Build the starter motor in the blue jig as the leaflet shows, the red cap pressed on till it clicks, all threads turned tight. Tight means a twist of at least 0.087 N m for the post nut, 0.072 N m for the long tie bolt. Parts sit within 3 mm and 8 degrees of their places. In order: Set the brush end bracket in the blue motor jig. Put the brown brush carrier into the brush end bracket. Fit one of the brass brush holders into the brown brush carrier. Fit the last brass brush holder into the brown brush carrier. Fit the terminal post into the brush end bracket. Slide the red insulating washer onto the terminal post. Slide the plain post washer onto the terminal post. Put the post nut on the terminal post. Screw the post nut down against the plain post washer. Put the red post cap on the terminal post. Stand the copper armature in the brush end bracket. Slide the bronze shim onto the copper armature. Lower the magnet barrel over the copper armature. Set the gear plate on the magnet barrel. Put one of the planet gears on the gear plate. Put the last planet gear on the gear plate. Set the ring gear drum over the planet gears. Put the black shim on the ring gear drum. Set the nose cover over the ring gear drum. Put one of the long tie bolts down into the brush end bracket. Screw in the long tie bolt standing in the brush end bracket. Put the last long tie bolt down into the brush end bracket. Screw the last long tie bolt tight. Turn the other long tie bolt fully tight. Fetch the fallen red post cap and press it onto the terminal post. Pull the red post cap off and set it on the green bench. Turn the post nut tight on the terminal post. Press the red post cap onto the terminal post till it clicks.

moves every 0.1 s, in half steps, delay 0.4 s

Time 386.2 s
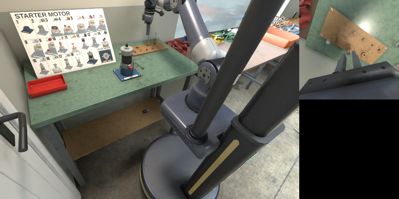C544 R501600528500600499488499401016e537531452

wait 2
R502488499
R502476499
R502460499
R502450499
R502440499
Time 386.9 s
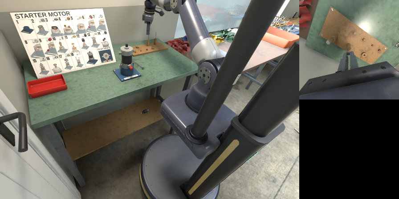C544 R501600528500600499488499401009e537531452

R500436497
R500444497
R503460497
R503478497
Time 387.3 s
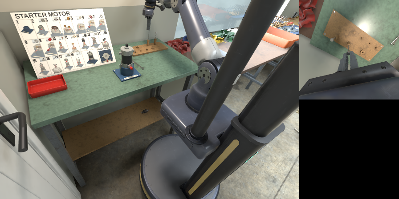C544 R501591528500600499488499401009e537531452

hold
hold
hold
R502498499
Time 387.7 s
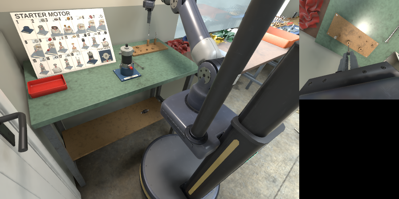C544 R501580528500600500488499401009e537532452

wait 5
R497494487
R492488472501498502500
R484478448501492502500
R474470427500488500500
R467464410500488500500
